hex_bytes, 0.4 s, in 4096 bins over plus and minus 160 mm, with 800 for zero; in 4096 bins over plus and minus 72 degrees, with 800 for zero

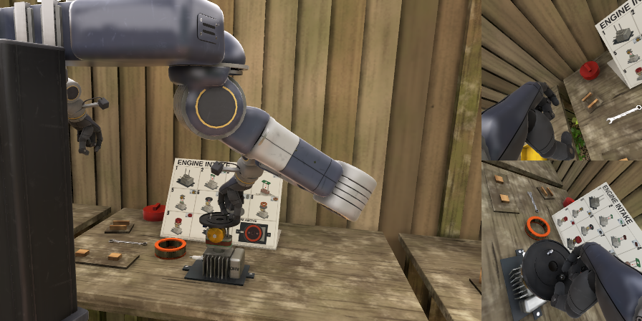R -21 362 1032, 1 100 -1, -51 1 86, 10, tips 17 29 106, 17 65 108, 6 43 74, -10 40 66, -21 39 59. L -477 221 1212, 0 100 0, -10 0 -100, 33, tips 15 -14 109, 15 -80 110, 6 -43 74, -10 -41 66, -22 -40 59. Base. Camera 533, 1 18 98, 100 -3 0

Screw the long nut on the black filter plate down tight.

81081A8047FD7F437FE56800800800800800800800800800800800800800800800800800800800800800A81800800800800800800800800800800800800800800800800800800
